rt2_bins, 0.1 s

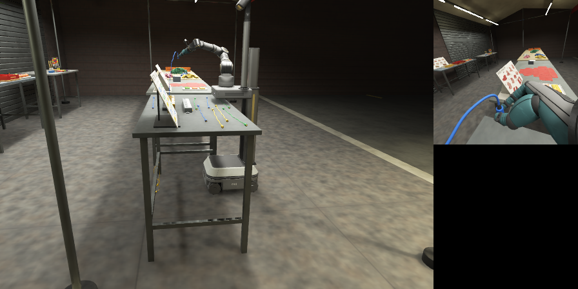R 458 -175 1180, 77 -2 -64, -2 -100 1, 3, tips 14 28 104, 13 49 106, 6 38 53. Base. Camera 526 2427 1203, -15 -94 -31, -99 16 2

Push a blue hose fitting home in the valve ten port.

0 127 128 126 128 128 128 255 128 128 128 128 128 128 128 128 128 128 128 128
